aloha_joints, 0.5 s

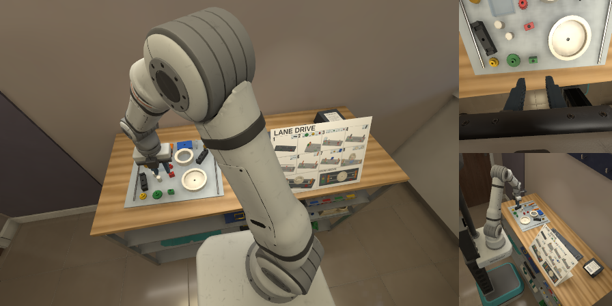R joints -43 25 113 0 43 44, 410 325 182, 0 -1 -100, -1 -100 1, 31. Torso joints 598. Base. Head -9 52. Camera -2 139 763, 61 -9 -78, -15 -99 0
[-0.750, 0.436, 1.971, -0.008, 0.743, 0.766, 0.28, 0.598, 0.000, 0.000, 0.000, -0.151, 0.900]

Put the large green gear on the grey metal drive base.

[-0.845, 0.615, 1.842, -0.001, 0.687, 0.856, 0.28, 0.598, 0.000, 0.000, 0.000, -0.154, 0.899]
